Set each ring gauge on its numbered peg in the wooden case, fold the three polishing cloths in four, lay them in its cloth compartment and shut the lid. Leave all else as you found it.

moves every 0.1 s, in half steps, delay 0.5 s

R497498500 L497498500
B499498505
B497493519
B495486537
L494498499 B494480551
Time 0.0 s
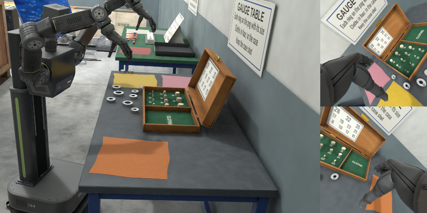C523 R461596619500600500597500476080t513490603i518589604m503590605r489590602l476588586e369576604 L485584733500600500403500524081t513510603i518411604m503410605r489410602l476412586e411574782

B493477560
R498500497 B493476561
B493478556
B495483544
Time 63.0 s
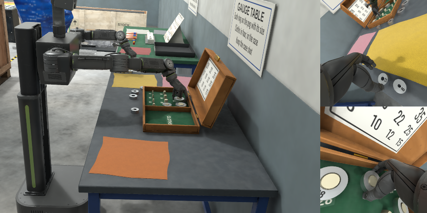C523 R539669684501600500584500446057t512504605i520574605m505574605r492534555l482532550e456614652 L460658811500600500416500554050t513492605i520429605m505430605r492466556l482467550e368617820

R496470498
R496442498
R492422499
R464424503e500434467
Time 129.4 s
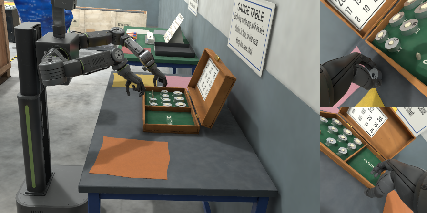C523 R480639618500600500600500505041t512513605i520566606m506566606r492534555l482533550e401602565 L511669732500600500400500509026t513480604i520443605m505440605r492466548l482466544e438607789

L477486413500510500500e527484453
L478494408498510501500e529490449
L478496408498508501500
L476498409500508500500
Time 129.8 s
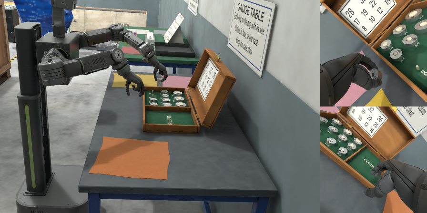C523 R479639618500600500600500505041t512513605i520566606m506566606r492534555l482533550e401602565 L511656729500600500400500509026t513480604i520443605m504440605r491465547l482465543e437602789

L475498407500510500500
L476502409499510498500
L479520422499508498500
L483538440e522518450
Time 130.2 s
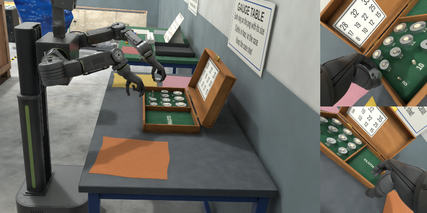C523 R480639618500600500600500505041t512513605i520566606m506566606r492534555l482533550e401602565 L507653714500600500401500515025t513480604i520443605m504440605r491464547l482465543e441598782

L487542462e515520465
L491536479e510514477
L494522492
hold
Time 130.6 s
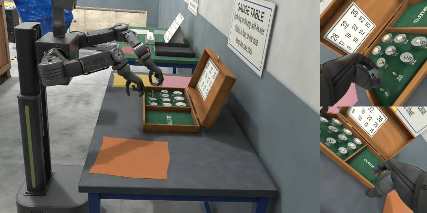C523 R480639618500600500600500505041t512513605i520566606m506566606r492534555l482533550e401602565 L504653698500600500402500520025t513480604i520443605m504440605r491464547l482465543e446598771

hold
hold
hold
L498500501
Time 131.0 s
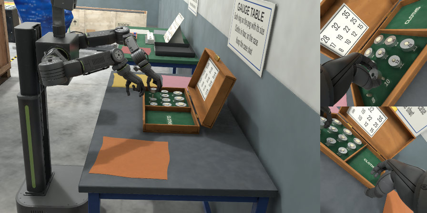C523 R480639618500600500600500505041t512513605i520566606m506566606r492534555l482533550e401602565 L502660691500600500402500521025t513480604i520443605m504440605r491464547l482465543e449600765

L497504500
L496506501
L496506501
L497508502
L498510501
L498510501
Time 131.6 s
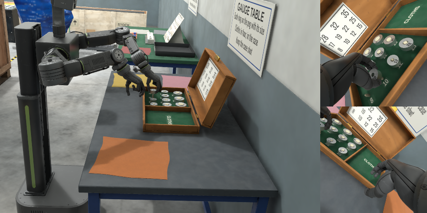C523 R480639618500600500600500505041t512513605i520566606m506566606r492534555l482533550e401602565 L502661690500600500402500521025t513480604i520443605m504440605r491464547l482465543e449601764

L497510502
L497510502
L497510502
L498510501
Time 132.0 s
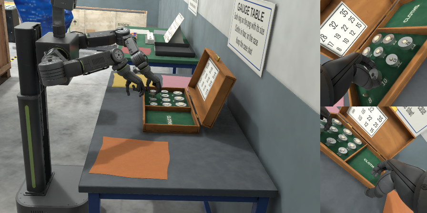C523 R480639618500600500600500505041t512513605i520566606m506566606r492534555l482533550e401602565 L501663690500600500402500521025t513480604i520443605m504440605r491464547l482465543e449602764

L498510501
L497510502
L497510502
L497508502
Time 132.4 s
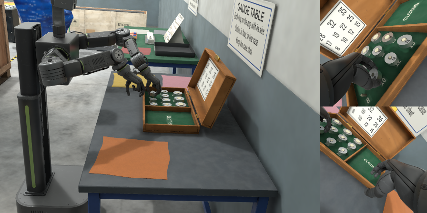C523 R480639618500600500600500505041t512513605i520566606m506566606r492534555l482533550e401602565 L501665690500600500402500522025t512480604i520443605m504440605r491464547l482465543e450603764

L498506501
hold
hold
hold
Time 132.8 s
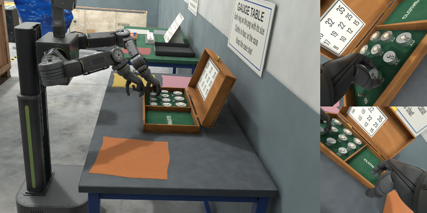C523 R480639618500600500600500505041t512513605i520566606m506566606r492534555l482533550e401602565 L501667690500600500402500522025t512480604i520443605m504440605r491464547l482465543e450604764

Lt500488497i499506498m501507498
Lt501500500i500501500m500501500
Lt500501500i500499500m500499500
Lt500501500i500498500m499498500
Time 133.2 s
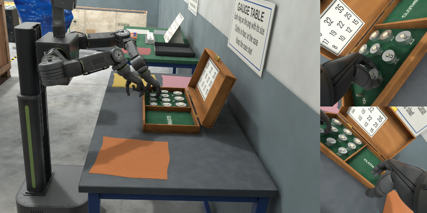C523 R480639618500600500600500505041t512513605i520566606m506566606r492534555l482533550e401602565 L502668690500600500402500522025t512480604i520443605m504440605r491464547l482465543e450605764

Lt500501500i500498500m500498500
L497500502t500502500i500497500m500497500
Lt500505500i500495500m500495500r500502502l500501501
Lt500504500m501497500r500502503l500502504
Lt500502500m501500500r500501506l500501503
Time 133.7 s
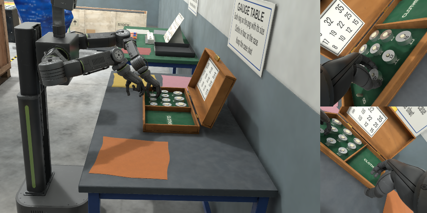C523 R480639618500600500600500505041t512513605i520566606m506566606r492534555l482533550e401602565 L501668690500600500402500522031t512482605i520441605m504438606r491464547l482465543e450605764

Lr500501505
Ll500500501
Lr500500502l500500501
Lr500500502
Ll500500501
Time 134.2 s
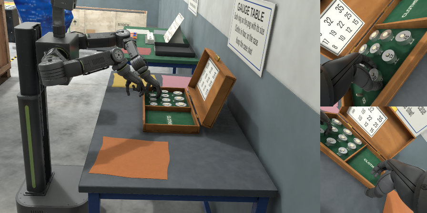C523 R480639618500600500600500505041t512513605i520566606m506566606r492534555l482533550e401602565 L501669690500600500402500522039t512486605i520436605m505434606r492466550l482467545e450605764

Ll500500501
Ll500500501
L498490501l501500501
L498478501l501501502
L497454502l500500501
L497428505l500500501e492460506
L487420523e486454521
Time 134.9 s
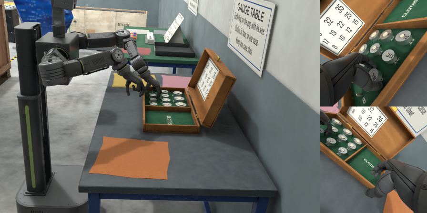C523 R480639618500600500600500505041t512513605i520566606m506566606r492534555l482533550e401602565 L501669690500600500402500521038t512486605i520436605m505436606r492466555l481467548e450605764

L475434553e475464553
L462460581500502503500e464476580
L454480600e455490594
L452492607e447496598
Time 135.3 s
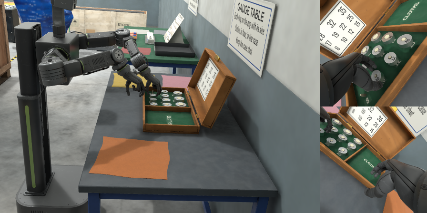C523 R480639618500600500600500505041t512513605i520566606m506566606r492534555l482533550e401602565 L501664690500600500402500521038t512486605i520436605m505436606r492466556l482467549e450604764

L450498608500502500500e439502600
L449500607500504500500e432508597
L448500608e424510594
L449500609e417512589
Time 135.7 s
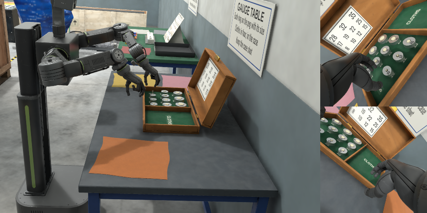C523 R479639618500600500600500505041t512513605i520566606m506566606r492534555l482533550e401602565 L496653702500600500403500522038t512486605i520436605m505436606r492466556l482467550e444597777

L450500608501502502500e412514582
L450500608501502502500
L449500607
L449500607501502502500
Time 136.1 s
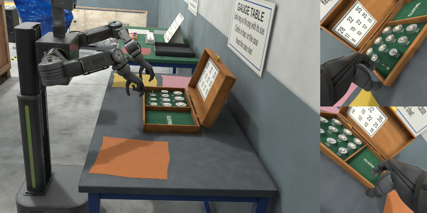C523 R480639618500600500600500505041t512513605i520566606m506566606r492534555l482533550e401602565 L489653718501600499403501524038t512486605i520436605m505436606r492466556l482467550e435597790

L449500607501504502500
L450500608
L450500608
L449500607500502503500
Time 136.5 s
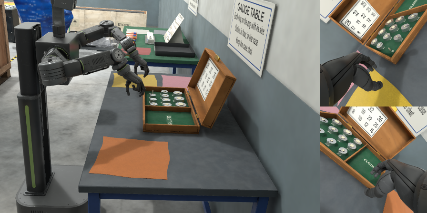C523 R480639618500600500600500505041t512513605i520566606m506566606r492534555l482533550e401602565 L481653737501600499403501525038t512486605i520436605m505436606r492466556l482467550e420599805

L449500607
L449500607501502502500
L449500607501502502500
L449500607501502502500e407542495
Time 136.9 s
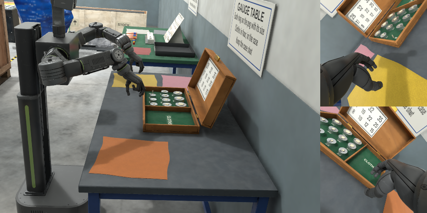C523 R479639618500600500600500505041t512513605i520566606m506566606r492534555l482533550e401602565 L472652755501600500404501526038t512486605i520436605m505436606r492466556l482467550e400605816

L449500607501502502500
L451498605500504500500
L451500605
L453508601
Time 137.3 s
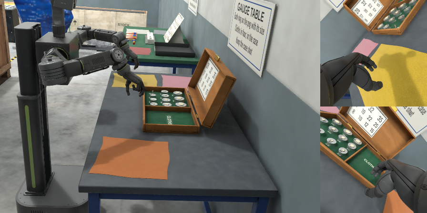C523 R479639618500600500600500505041t512513605i520566606m506566606r492534555l482533550e401602565 L464652774500600499404500528038t512486605i520436605m505436606r492466556l482467550e380612820

L456522593e452526484
L466532573
L476536547
L487530523
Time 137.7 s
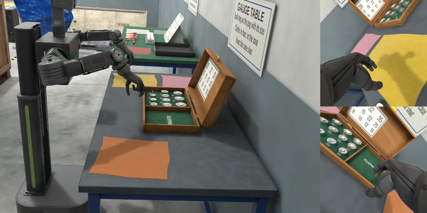C523 R479639618500600500600500505041t512513605i520566606m506566606r492534555l482533550e401602565 L454652795500600499405500530038t512486605i520436605m505436606r492466556l482467550e361621818

hold
L497506502
hold
hold
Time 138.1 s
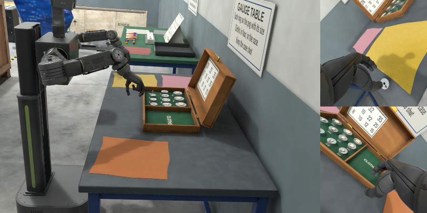C523 R479639618500600500600500505041t512513605i520566606m506566606r492534555l482533550e401602565 L448656808500600499405500530038t512486605i520436605m505436606r492466556l482467550e354624816

hold
L499504498t500502500i500498500m500498500
L499512498500502500500
L499526498i500498500
L497538500
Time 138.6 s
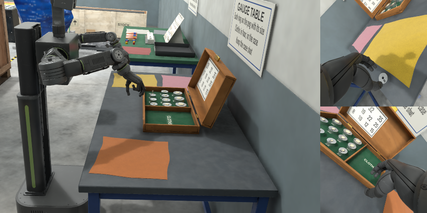C523 R479639618500600500600500505041t512513605i520566606m506566606r492534555l482533550e401602565 L447659810500600499405500530038t512486605i520436605m505436606r492466556l482467550e353625816

L497546500502500499500
L496546498
L498538497
L499526498e499508498
L499514498e502510499
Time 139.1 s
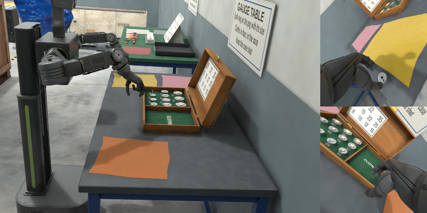C523 R479639618500600500600500505041t512513605i520566606m506566606r492534555l482533550e401602565 L447661810499600499405500530041t512488605i520434605m505434606r492466556l482467550e353625816

Le500502500
L497500500
hold
hold
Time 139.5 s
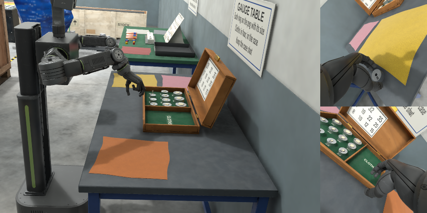C523 R479639618500600500600500505041t512513605i520566606m506566606r492534555l482533550e401602565 L447669810500600500405500530042t512488605i520434605m505434606r492466556l482467550e352624816

Lt500497500i500503500m500504500
Lt500494500i500505500m500506500
Li500505500
Lt500495500i500505500m500506500
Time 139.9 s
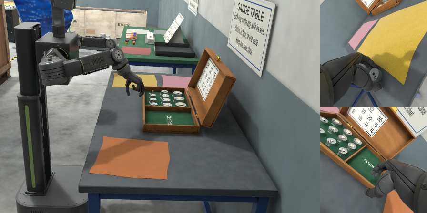C523 R479639618500600500600500505041t512513605i520566606m506566606r492534555l482533550e401602565 L447671810500600500405500530042t512488605i520434605m505434606r492466556l482467550e352625815

Lt500496500i500505500m500506500
Lt500496500i500505500m500501499
Lt500500499i500506500
Lt501495499i500502499m500504498
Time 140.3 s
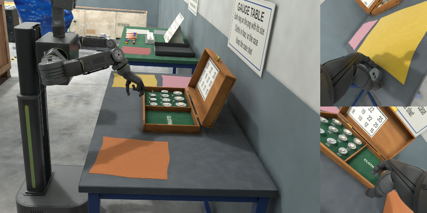C523 R479639618500600500600500505041t512513605i520566606m506566606r492534555l482533550e401602565 L447671810500600500405500530034t512484605i520437605m505438606r492466556l482467550e352625815

Lt501485497i499506498m500509498r500500498l500500499
Lt502481495i499507497m500510497l501500498
Lr500500497
Li499508498m499509497l501500498
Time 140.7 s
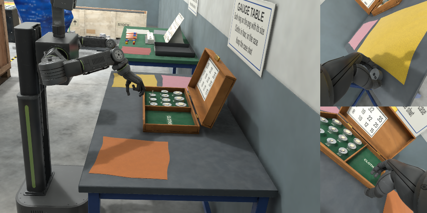C523 R479639618500600500600500505041t512513605i520566606m506566606r492534555l482533550e401602565 L447671810500600500405500530028t512482605i520442606m505441606r492466556l482467550e352625815

Lt501482495r500500498l500500498
Li498509498m499510497r500500498l500500498
Lr500500498l500500498
Lt501481495r500500498
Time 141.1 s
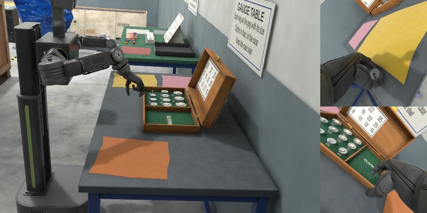C523 R479639618500600500600500505041t512513605i520566606m506566606r492534555l482533550e401602565 L447671810500600500405500530025t513480604i520442605m506443605r492466554l482467548e352625815

L499496498i499510497m500510496r500500498l500499498
L499488498t501480494r500500498
L499472498m500511496r500499498
L497448500t501479494l500499499
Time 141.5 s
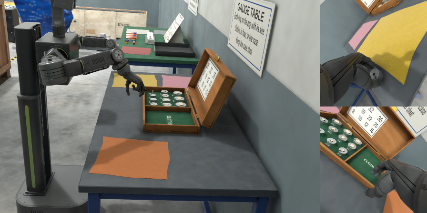C523 R479639618500600500600500505041t512513605i520566606m506566606r492534555l482533550e401602565 L447671810500600500405500530025t513480604i520442605m505443605r492467551l482467546e352625815

L499426498
L504412489t502477493i498511498m500512496r500499499l500499499e514500504
L511414476t502476492i498511497m500512495
L523438451500498500500
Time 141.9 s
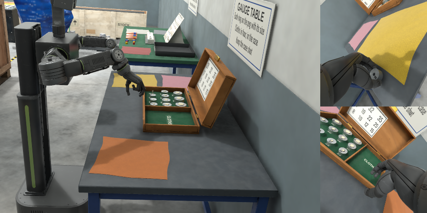C523 R480639618500600500600500505041t512513605i520566606m506566606r492534555l482533550e401602565 L447670810500600500405500530025t513480604i520443605m505443605r492467549l482466544e352625815

L534466430500496500500r499499499
L541486417500496500500
L545494411500496500500
L545498408500496500500
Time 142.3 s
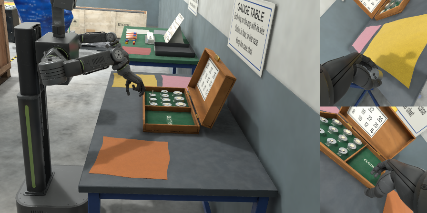C523 R479639618500600500600500505041t512513605i520566606m506566606r492534555l482533550e401602565 L448658809500600500405500530025t512480604i520443605m505443605r492465548l482465543e353624816

L545498408499496498500
L543498410499496498500
L543498410499496498500
L543498410499496498500
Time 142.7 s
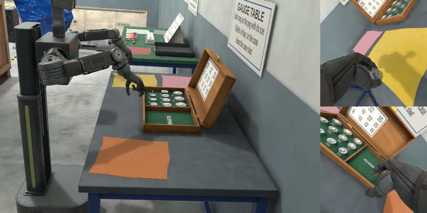C523 R480639618500600500600500505041t512513605i520566606m506566606r492534555l482533550e401602565 L454652797500600501404499528024t513480604i520443605m505443605r491464547l482465543e359621818

L545498408499496498500
L545498408499496498500
L543498410499496498500e601462479
L545498411499496498500e602458471
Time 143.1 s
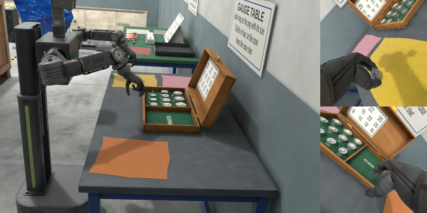C523 R480639618500600500600500505041t512513605i520566606m506566606r492534555l482533550e401602565 L462652781500600501403499526024t513480604i520443605m505443605r491464547l482465543e371615820

L545498411499494498500
L545498411
L545498411502496499500
L543498410502496499500t501477492r500499500
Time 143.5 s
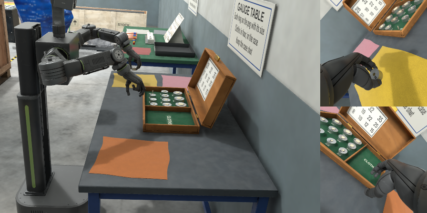C523 R480639618500600500600500505041t512513605i520566606m506566606r492534555l482533550e401602565 L471652765499600500403499523024t513480604i520443605m505443605r491464547l482465543e388610819

L545498411500496497500
L545498411499496498500
L545498411499496498500e581482431
L543498412499494498500e577482424
